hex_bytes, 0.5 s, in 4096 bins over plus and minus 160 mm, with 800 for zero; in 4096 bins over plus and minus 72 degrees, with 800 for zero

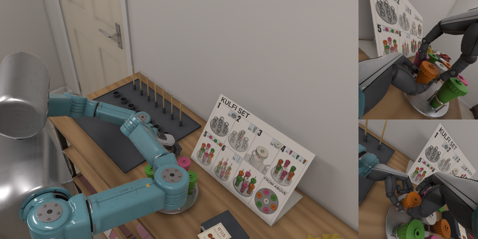R -49 959 863, 0 100 0, 93 0 36, 55, tips 15 12 124, 21 81 125, 4 82 126. L -47 1016 866, 0 34 -94, -100 0 1, 16, tips 16 -24 124, 16 -67 125, 7 -44 63. Base. Camera 1083, 0 67 74, 100 -1 0

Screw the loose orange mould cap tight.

7F57DE8088048042266C9800800800800800800800800800800800800800800800FD3800800800800800800800800800800800800
